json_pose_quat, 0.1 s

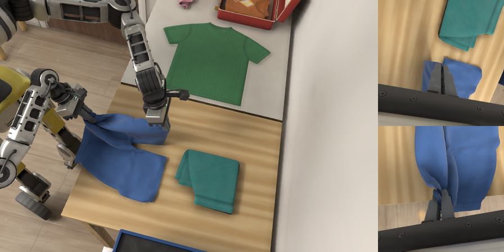R 326 126 917, 51 16 -85, 39 -92 6, 4. L 572 208 973, 27 3 -96, 35 -94 7, 3. Base. Camera 823 -217 1836, -19 47 -86, 87 50 8
{"right": {"position": [0.326, 0.126, 0.917], "rotation": [0.026, -0.941, -0.198, -0.274], "gripper": 0.004}, "left": {"position": [0.572, 0.208, 0.973], "rotation": [0.012, 0.974, 0.180, 0.136], "gripper": 0.003}, "base": [0.000, 0.000, 0.000]}

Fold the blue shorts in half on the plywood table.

{"right": {"position": [0.329, 0.114, 0.917], "rotation": [0.045, -0.953, -0.121, -0.274], "gripper": 0.000}, "left": {"position": [0.579, 0.188, 0.974], "rotation": [-0.011, 0.976, 0.172, 0.132], "gripper": 0.006}}
